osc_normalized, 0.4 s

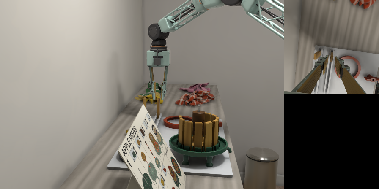R 833 -569 146, 0 0 -100, -100 0 0, 30. Base. Camera 638 1205 558, 15 -96 -22, -99 -16 -1

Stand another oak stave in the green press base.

[-0.001, 0.006, -0.120, -0.004, -0.007, -0.014, 0.66, 0.000, 0.000, 0.000]
